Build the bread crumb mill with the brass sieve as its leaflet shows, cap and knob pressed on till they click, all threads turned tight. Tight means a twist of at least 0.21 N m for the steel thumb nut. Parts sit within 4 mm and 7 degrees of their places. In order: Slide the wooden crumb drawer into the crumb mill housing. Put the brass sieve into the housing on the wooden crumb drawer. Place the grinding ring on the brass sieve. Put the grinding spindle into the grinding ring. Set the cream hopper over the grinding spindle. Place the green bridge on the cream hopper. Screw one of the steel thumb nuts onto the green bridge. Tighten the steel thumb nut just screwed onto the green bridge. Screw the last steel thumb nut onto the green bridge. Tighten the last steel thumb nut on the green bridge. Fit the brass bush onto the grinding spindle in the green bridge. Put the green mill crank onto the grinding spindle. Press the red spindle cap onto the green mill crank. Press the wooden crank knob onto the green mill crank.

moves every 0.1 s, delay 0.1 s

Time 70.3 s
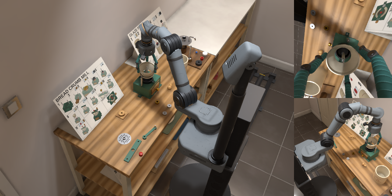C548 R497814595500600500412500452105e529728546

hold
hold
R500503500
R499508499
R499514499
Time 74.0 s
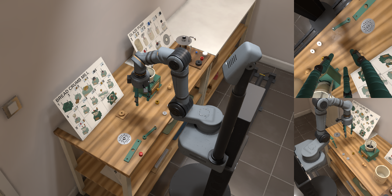C548 R488818528500600501456500410067e534717502

R492515449499487500500
R493514450500487500500
R493515450500487500500
R493515450499487500500
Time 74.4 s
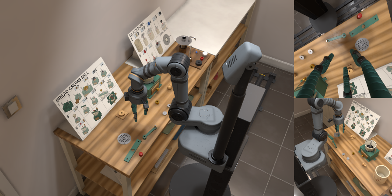C548 R485825505500600501475501403067e532717492

R493517451499487500500
R493518452499487500500
R493519454499488500500
R494521459499489501500
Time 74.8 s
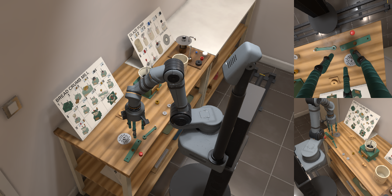C548 R482833484501600501494501400067e525718483

R495522466499491501500
R496521474499494501500
R497519483499496500500
R498517490499497500500
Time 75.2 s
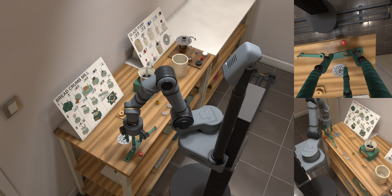C548 R481843472501600501504501400067e516721476

R499513495
R500508498
hold
hold
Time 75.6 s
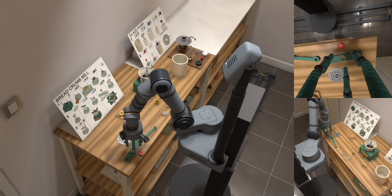C548 R481847471501600500506500400067e513723475

hold
R500505501
R500510501
R499513501500501500500
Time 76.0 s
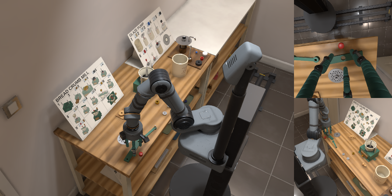C548 R480849471501600500505500400067e511724475

R500514501
R500511500
R500507500
hold
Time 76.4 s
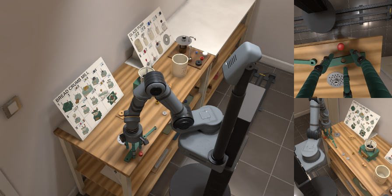C548 R480854471501600500505500400067e506726475

hold
hold
R500500500500500500467
hold
hold
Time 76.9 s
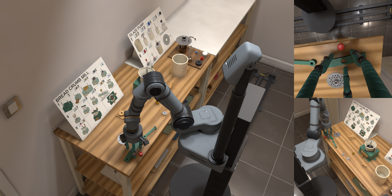C548 R480854471500600500505500400063e506726475

hold
hold
hold
hold
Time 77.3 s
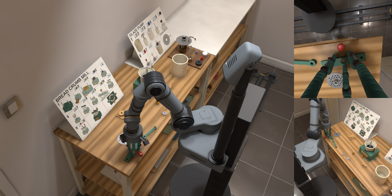C548 R481854471500600500505500400045e506726475

hold
hold
hold
R500496500
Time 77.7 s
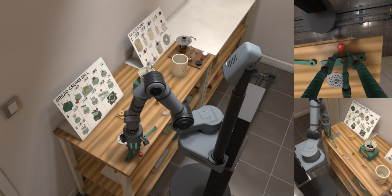C548 R481854471500600500505500400044e506726475

R500490502
R501480508
R503471516
R505468528500501500500
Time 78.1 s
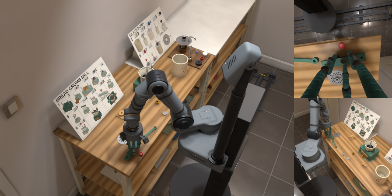C548 R481847474500600500505500400044e514722478

R506469538
R507473545
R508476548
R508478549501501500500
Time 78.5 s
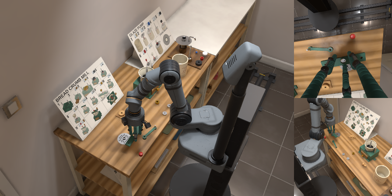C548 R483834491500600499504499400044e527718490

R508479549
R508481550501501499500
R508481550
R508481550501501499500
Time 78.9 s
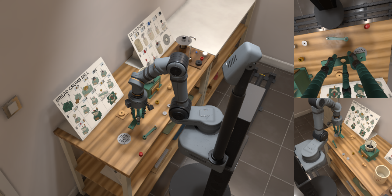C548 R487825512500600499503499400044e534717500

R508481550e506500517
R508481550501501500500
R507481550
R508481550501501500500
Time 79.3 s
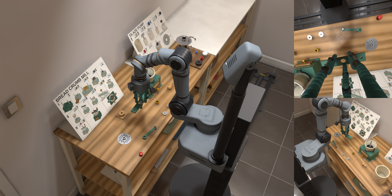C548 R490817534500600500502500400044e536717509

R508481549
R508481549501501500500
R508481549
R508482550501501500500
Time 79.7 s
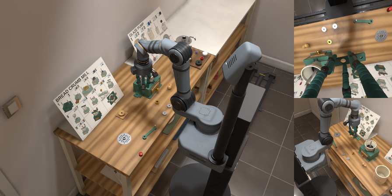C548 R493808556500600500501500400044e536718520

R508482550501502500500
R507484548
R507486545
R506489539
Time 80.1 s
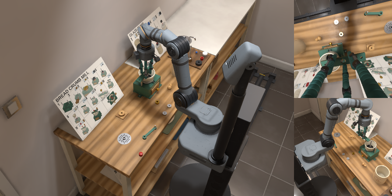C548 R497800580500600500499500400044e535721535

R505492534501501500500
R504497527
R503501521
R502504512
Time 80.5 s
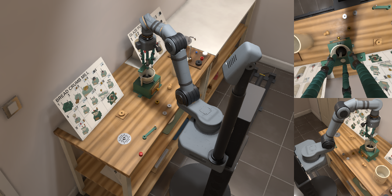C548 R499799593500600500498500400044e534725545

R501504505
R500502501
hold
hold
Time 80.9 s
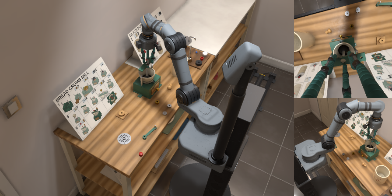C548 R499800594500600500498500400044e533725546

hold
hold
R500503500
R500507500499500500500
R501513500
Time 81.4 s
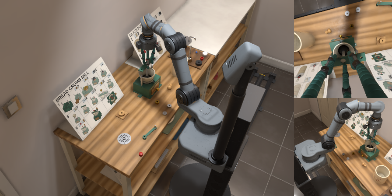C548 R499802594500600500498500400044e533725546

R501518499499501501500
R500517499
R500514499
R500511499
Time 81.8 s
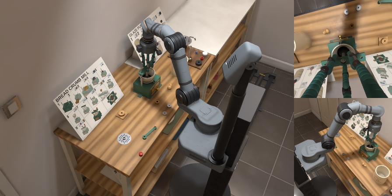C548 R499810594499600499497499400044e533726547

R500509499
R500506500
R500504500
hold
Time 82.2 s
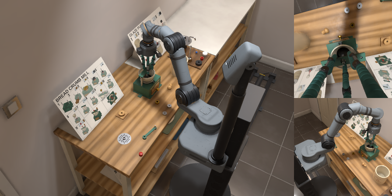C548 R499813594500600499497499400044e532726547

hold
R500499500
hold
R500500500
R500503499
R500506499
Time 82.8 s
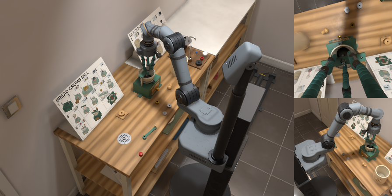C548 R499814594499600499497499400044e532726547

R499506499
R499505499
R500503499
hold
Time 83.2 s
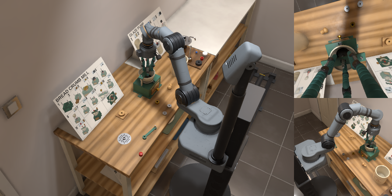C548 R499816594499600499497499400044e532726547

hold
R500501499499499500515
hold
R500501500500500500500
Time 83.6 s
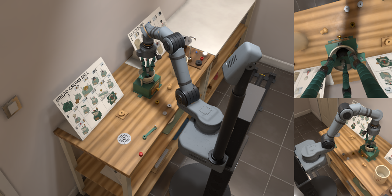C548 R499816594499600499498499400052e532726547

hold
hold
hold
R500497500
R500493500
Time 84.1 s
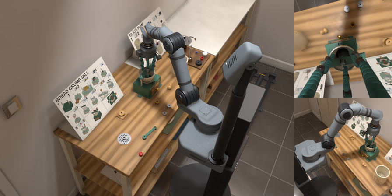C548 R499816594499600499498499400059e532726547

R501485499
R502476497500498499500
R505474491500494499500
R508479482500489500500
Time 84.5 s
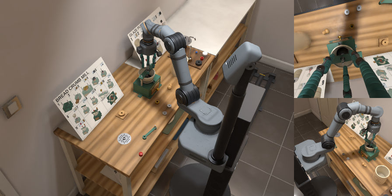C548 R500807592500600499502499400059e534724544

R512487474500484500500
R515495468500480500500
R513500473499483499500
R506500487499492499500e510497495
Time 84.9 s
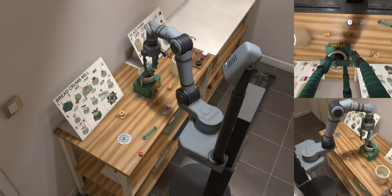C548 R505803580499600500527500404059e541719533

Re510499507
Re510500511
R500501501499500500500e510501511
R500500500e510501510
